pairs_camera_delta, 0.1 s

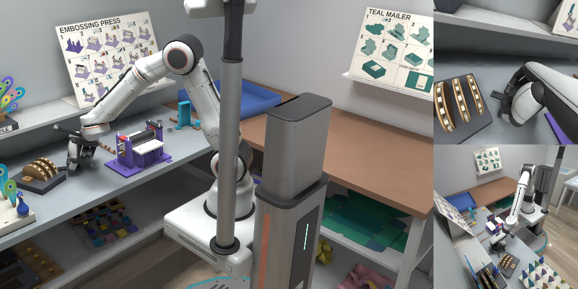R -550 88 1729, -36 87 35, -27 -45 85, 4, tips 24 47 155, 26 82 157, 9 63 92, -14 60 82, -31 58 75. Base. Camera 889, 2 -89 -46

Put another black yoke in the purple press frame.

position x=+1 y=-1 z=-1 grip=-4 thumb thumb_x=+1 thumb_y=+5 thumb_z=-2 index index_x=+1 index_y=-4 index_z=-2 middle middle_x=+0 middle_y=+0 middle_z=-1 ring ring_x=+0 ring_y=+0 ring_z=+0 little little_x=+0 little_y=+0 little_z=+0 | base forward=+0 left=+0 turn_left=+0.0
